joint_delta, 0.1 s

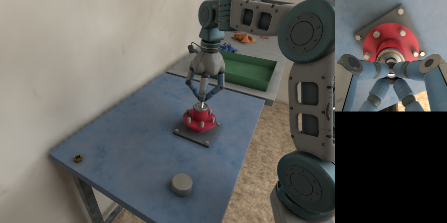R joints 62 -38 18 84 0 78 131, 505 -313 170, 0 0 -100, -91 -42 0, 16, tips 0 -17 155, 17 0 156, 0 18 155, -18 0 156. Torso joints 553. Base. Camera 212 233 534, 52 -62 -59, -76 -65 2

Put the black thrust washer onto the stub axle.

R499499502502501496500485t500503499i494500497m500495498r506500497
